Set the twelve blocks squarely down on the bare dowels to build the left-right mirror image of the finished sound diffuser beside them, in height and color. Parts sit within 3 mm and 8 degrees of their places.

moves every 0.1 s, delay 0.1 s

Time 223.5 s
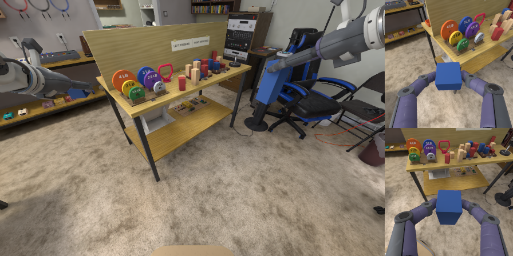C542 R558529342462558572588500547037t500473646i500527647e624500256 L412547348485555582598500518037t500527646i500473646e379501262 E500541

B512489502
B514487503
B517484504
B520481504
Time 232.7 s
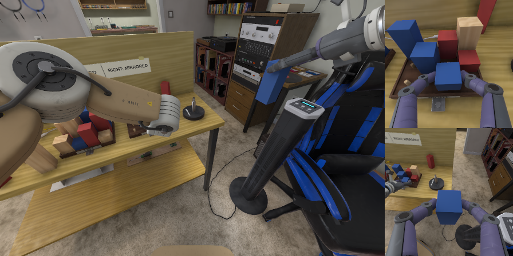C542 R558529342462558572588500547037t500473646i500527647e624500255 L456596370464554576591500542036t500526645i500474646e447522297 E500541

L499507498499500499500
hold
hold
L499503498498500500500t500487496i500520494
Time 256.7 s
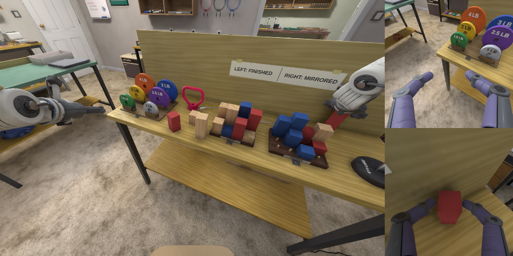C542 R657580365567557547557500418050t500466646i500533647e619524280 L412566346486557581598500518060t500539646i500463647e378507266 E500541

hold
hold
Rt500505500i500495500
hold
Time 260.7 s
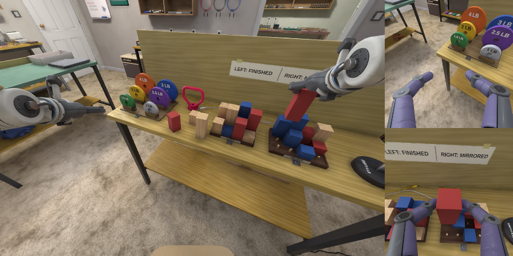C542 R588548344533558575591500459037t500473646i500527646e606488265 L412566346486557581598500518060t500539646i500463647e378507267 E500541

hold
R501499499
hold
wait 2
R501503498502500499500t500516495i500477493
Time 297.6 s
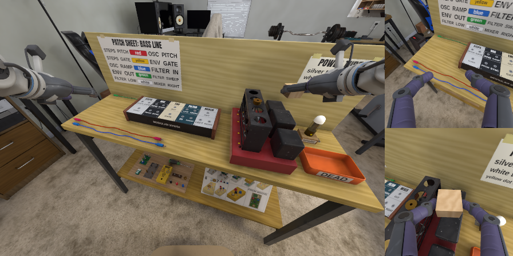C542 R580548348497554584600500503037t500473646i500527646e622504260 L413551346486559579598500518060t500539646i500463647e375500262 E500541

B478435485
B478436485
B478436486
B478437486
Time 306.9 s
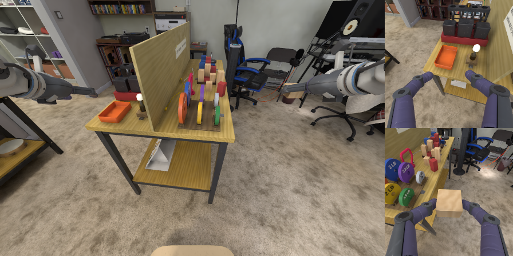C542 R580548348497554584600500503037t500473646i500527646e626504259 L413551346486559579598500517060t500539646i500463647e380500262 E500541

B505470519
B506467522
B507463525
B507459526
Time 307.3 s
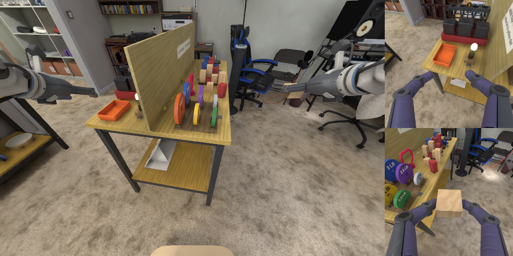C542 R580548348497554584600500503037t500473646i500527646e626504259 L413551346486559579598500517060t500539646i500463647e380501262 E500541

B507456528
B508454530
B509452531
B510448533
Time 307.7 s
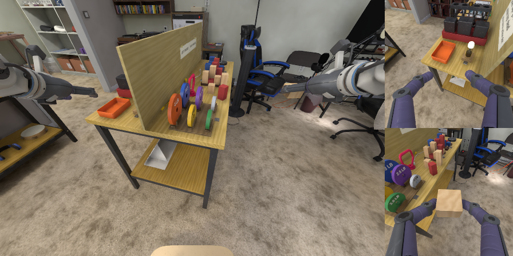C542 R580548348497554584600500503037t500473646i500527646e628504261 L413551346486559579598500517060t500539646i500463647e382501261 E500541

B510445536
B510443537
B511442538
B512439540
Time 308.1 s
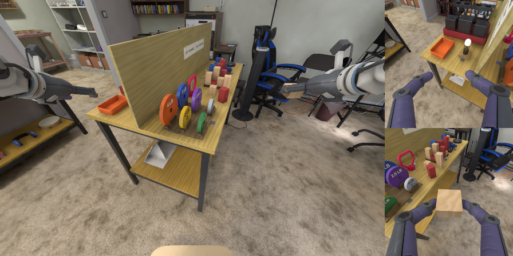C542 R580548348497554584600500503037t500473646i500527646e626504259 L413551346486559579598500517060t500539646i500463647e379501262 E500541

B512436541
B512435542
B512434543
B513431545
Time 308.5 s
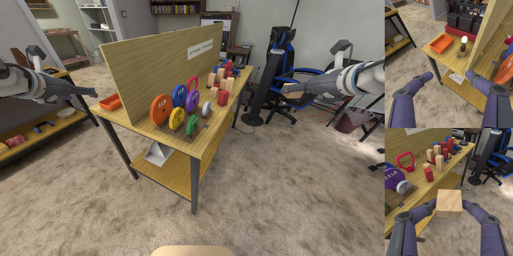C542 R580548348497554584600500503037t500473646i500527646e629504261 L413551346486559579598500517060t500539646i500463647e382501260 E500541

B514431545
B514428547
B513429546
B514427547
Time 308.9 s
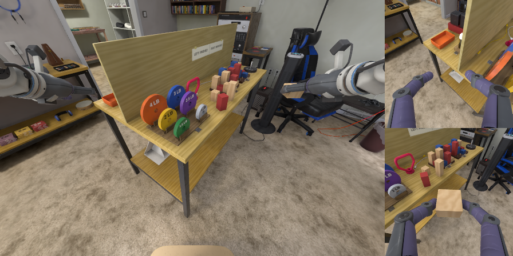C541 R580548348497554584600500503037t500473646i500527646e629504262 L413551346486559579598500517060t500539646i500463647e383501260 E500541

B515427548
B515426548
B514427547
B514426548
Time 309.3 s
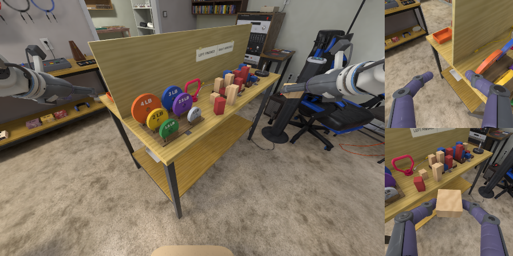C542 R580548348497554584600500503037t500473646i500527646e626504259 L413551346486559579598500517060t500539646i500463647e379501262 E500541

B514427548
B514428547
B514427547
B514426548
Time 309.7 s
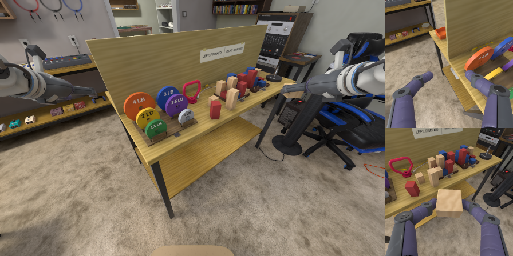C541 R580548348497554584600500503037t500473646i500527646e626504259 L413551346486559579598500517060t500539646i500463647e379501262 E500541

B514428547
B514430546
B514430545
B513432544
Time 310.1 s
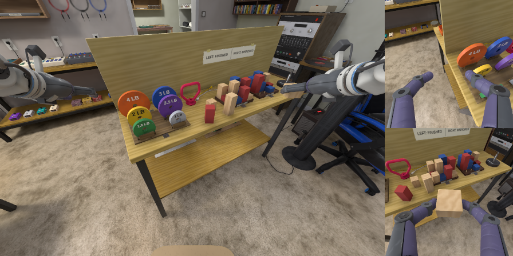C541 R580548348497554584600500503037t500473646i500527646e626504259 L413551346486559579598500517060t500539646i500463647e379501262 E500541

B512434543
B512437541
B512438540
B511440539
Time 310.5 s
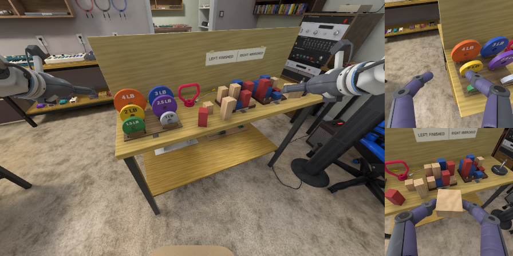C541 R580548348497554584600500503037t500473646i500527646e626504259 L413551346486559579598500517060t500539646i500463647e379501262 E500541

B511442537
B510445536
B509449533
B509451532
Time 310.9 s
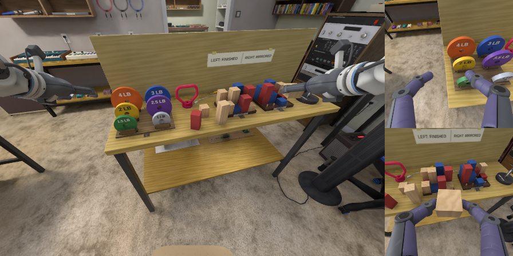C542 R580548348497554584600500503037t500473646i500527646e625504259 L413551346486559579598500517060t500539646i500463647e379501262 E500541

B509454530
B508457528
B507459526
B506464524
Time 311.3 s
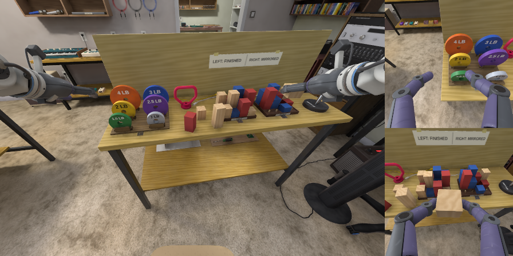C542 R580548348497554584600500503037t500473646i500527646e626504259 L413551346486559579598500517060t500539646i500463647e379501262 E500541

B506467522
B505470519
B504473517
B504477515
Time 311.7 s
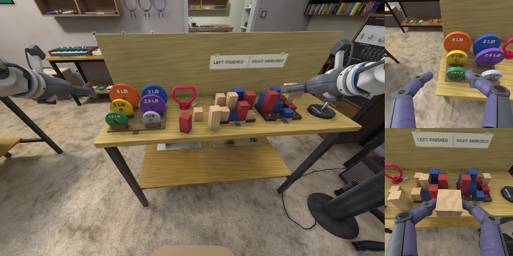C542 R580548348497554584600500503037t500473646i500527646e626504259 L413551346486559579598500517060t500539646i500463647e379501262 E500541

B503480513
B503483511
B502488508
B501492505
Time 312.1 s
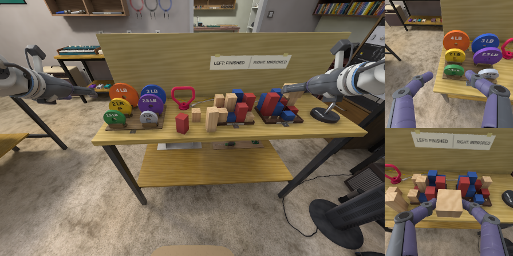C542 R580548348497554584600500503037t500473646i500527646e626504259 L413551346486559579598500517060t500539646i500463647e379500262 E500541

B501495503
hold
hold
hold
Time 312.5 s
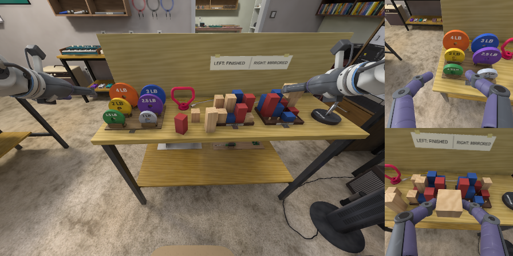C542 R580548348497554584600500503037t500473646i500527646e626504259 L413551346486559579598500518060t500539646i500463647e379500262 E500541

hold
hold
R504503507
R509508516
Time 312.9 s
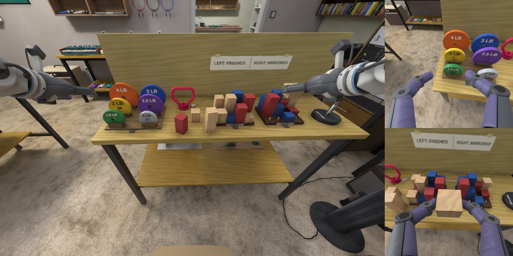C542 R580548348497554584600500504037t500473646i500527646e626504259 L413551346486559579598500517060t500539646i500463647e379500262 E500541

R514513526
R518516533
R521519538
R522521540
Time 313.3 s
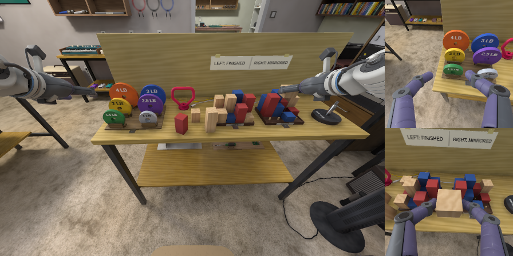C542 R587555361497555584600500503037t500473646i500527646e627510263 L413551346486559579598500517060t500539646i500463647e379500262 E500541

R520521537e494513518
R518521533501501500500
R513518524
R507513513
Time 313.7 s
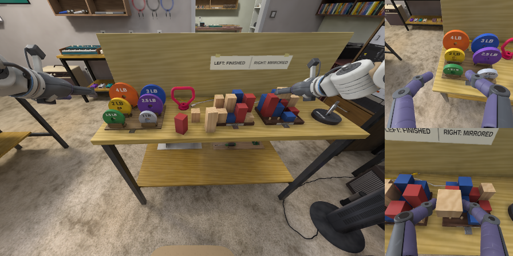C542 R595565377498555583600500502037t500473646i500527646e625516270 L413551346486559579598500517060t500539646i500463647e379500261 E500541

R503507505
hold
hold
R499498499
R499499499t500511497i500482494
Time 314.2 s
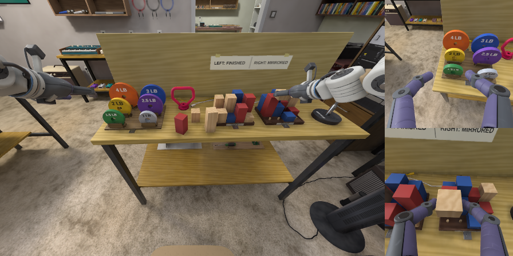C542 R597568380498554584600500502037t500473646i500527646e624518272 L413551346486559579598500517060t500539646i500463647e379500261 E500541

R499504500t500520494i500471489
R500510500500500499500t500526490i500463483
R500516499t500526490i500463483
R500519499
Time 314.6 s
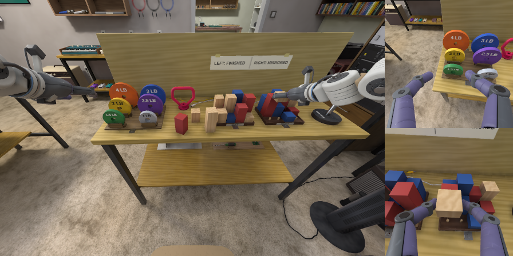C542 R597571380498555584600499502036t500474646i500526646e624519273 L413551346486559579598500517060t500539646i500463647e379500261 E500541

R501523499t500525491i500464484
R501525499t500524491
R500526499
R499524499t500523491i500465485
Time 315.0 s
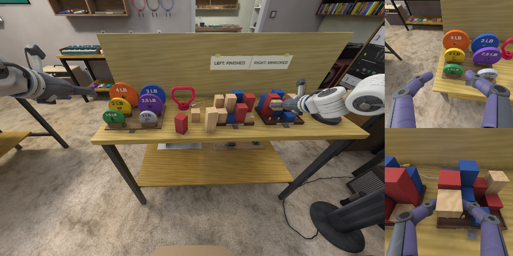C542 R597582380498555584600499502036t500474646i500526646e625524275 L413551346486559579598500517060t500539646i500463647e379500261 E500541

R499525499
R500523499
R500518499
R499512499
